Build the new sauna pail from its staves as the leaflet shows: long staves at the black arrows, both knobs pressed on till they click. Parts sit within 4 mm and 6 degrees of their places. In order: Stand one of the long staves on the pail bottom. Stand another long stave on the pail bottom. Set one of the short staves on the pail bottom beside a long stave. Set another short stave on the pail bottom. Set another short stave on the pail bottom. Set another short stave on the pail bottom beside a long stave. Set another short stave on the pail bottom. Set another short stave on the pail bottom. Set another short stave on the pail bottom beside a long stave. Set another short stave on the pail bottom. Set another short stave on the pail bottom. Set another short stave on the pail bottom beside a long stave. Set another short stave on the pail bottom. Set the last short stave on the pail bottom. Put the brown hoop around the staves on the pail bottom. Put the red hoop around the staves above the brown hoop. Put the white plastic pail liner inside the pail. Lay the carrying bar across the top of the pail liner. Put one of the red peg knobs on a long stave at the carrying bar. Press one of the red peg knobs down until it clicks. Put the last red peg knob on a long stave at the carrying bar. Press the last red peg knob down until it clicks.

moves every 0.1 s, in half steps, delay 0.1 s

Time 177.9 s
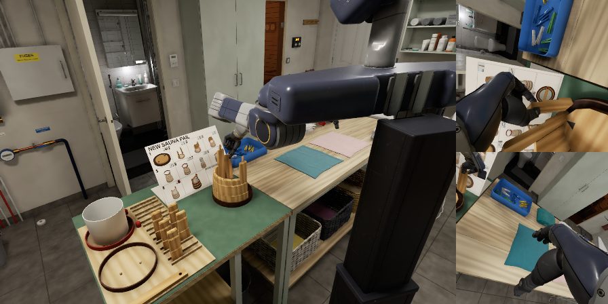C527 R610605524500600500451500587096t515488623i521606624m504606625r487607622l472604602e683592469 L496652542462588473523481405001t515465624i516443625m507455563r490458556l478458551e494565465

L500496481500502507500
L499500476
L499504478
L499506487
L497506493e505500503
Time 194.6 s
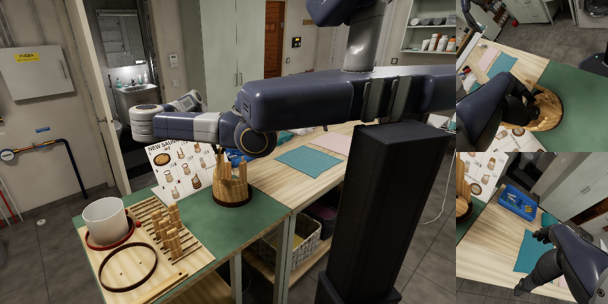C527 R595605518500600500451500587096t515488623i521606624m504606625r487607622l472604602e668592464 L488617487491600497403490478001t515465624i516443626m507455563r490457556l478458551e444558412

L531460563501462503500
L529462563501462503500
L525458568501462503500
L523458569501462503500
L523458569498464503500e531478555
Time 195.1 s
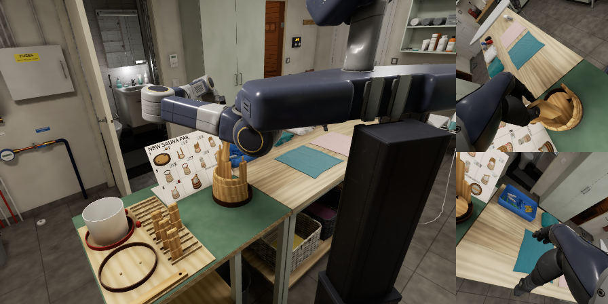C527 R595605518500600500451500587096t515488623i521606624m504606625r487607622l472604602e668592464 L496605506490599493418488445001t515465624i516443626m507455563r490457556l478458551e449549424

L523458569498464503500e536480559
L523460569499462502500e540476553
L521460568499462502500e547470553
L521458568498462503500
L521458568498462503500
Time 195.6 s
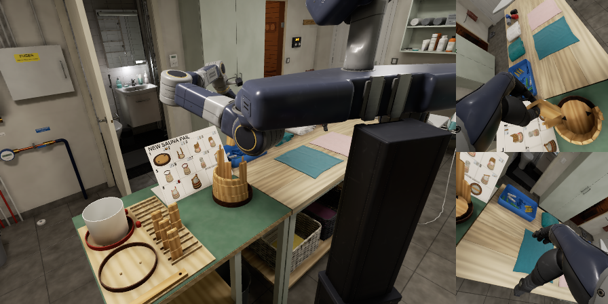C527 R595605518500600500451500587096t515488623i521606624m504606625r487607622l472604602e668592463 L501595524491599487440485422001t515465624i516443626m507455563r490457556l478458551e459541439

L521460568499464502500
L520470565499464502500
L519486559499466502500e568494550
L512526541499474502500e547510537
L506564520501482503500e520528525
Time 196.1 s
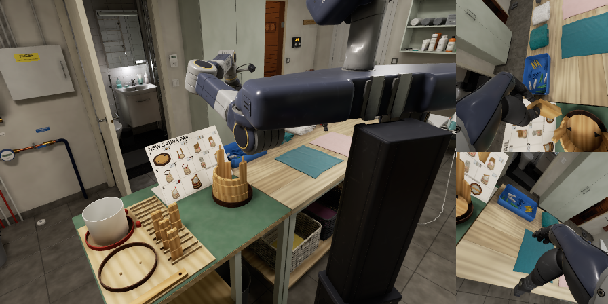C527 R595605519500600500451500587096t515488623i521606624m504606625r487607622l472604602e668592463 L508587544495598482473481406001t515465624i516443626m507455563r490457556l478458551e477537454

L501586503502490501500e499536513
L496588491e487540506
L494588487e486540503
L497588486e491540506
L499586487e492544505
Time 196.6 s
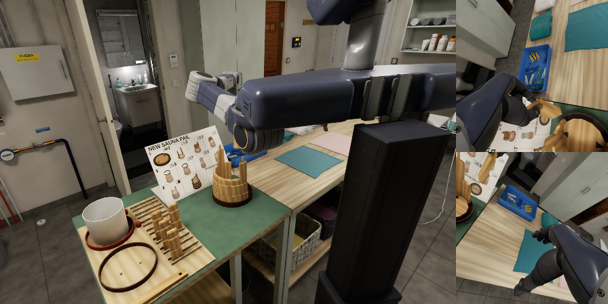C527 R595605518500600500451500587096t515488623i521606624m504606625r487607622l472604602e669592463 L508609545496598482479481404001t515465624i516443626m507455563r490457556l478458551e477545456

L499586487e495542504
L499588487500500500500
L499588487
L497586486
L497584486e507544504
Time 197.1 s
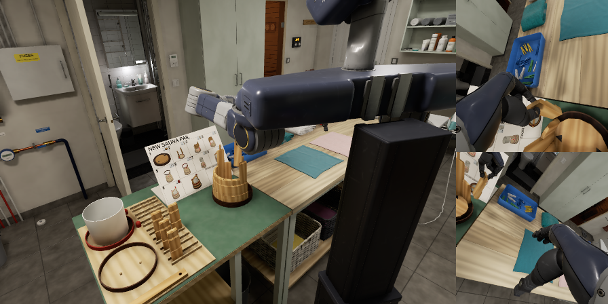C527 R595605518500600500451500587096t515488623i521606624m504606625r487607622l472604602e669592463 L507634543496598481479481404001t515465624i516443626m507455563r490457556l478458551e475557457

L498572489
L501556491
L500530493
hold
hold
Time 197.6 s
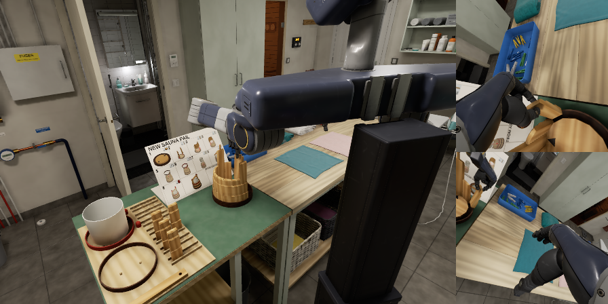C527 R595605518500600500451500587096t515488623i521606624m504606625r487607622l472604602e669592463 L507652541496598481479481404001t515465624i516443626m507455563r490457556l478458551e476567457

L499498497
hold
L500498496
L493498489504500498500
L486500481508498495500
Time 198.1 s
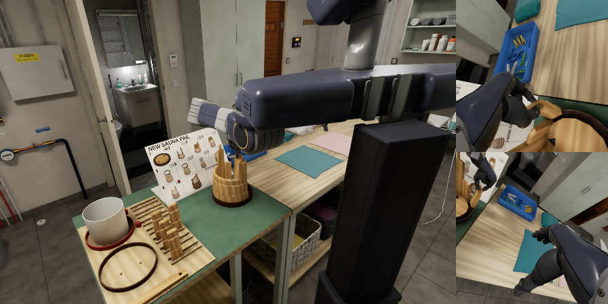C527 R595605518500600500451500587096t515488623i521606624m504606625r487607622l472604602e669592463 L507652540496598481479481404001t515465624i516443626m507455563r490457556l478458551e476567457

L486500477
L490502479
L494504487
L499506494
L501506498
